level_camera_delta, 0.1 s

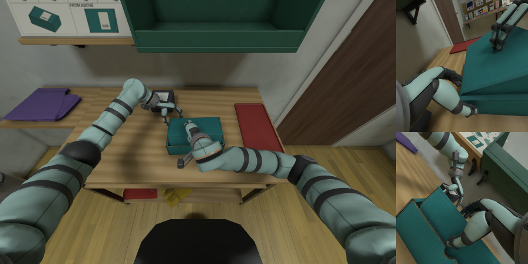R -33 429 308, -13 90 41, -28 -43 86, 59, tips 13 3 105, 18 75 105, 3 74 105. L -114 469 420, 22 91 -34, -85 0 -52, 59, tips 13 -4 104, 19 -75 105, 3 -75 105. Base. Head 0 43. Camera 1313, 0 80 60, 100 0 0

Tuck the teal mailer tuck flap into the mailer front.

R500502501499500500485t499507500i500496501m501499501 L500501500500500500498t500500500i499502500m500501500 B500500500
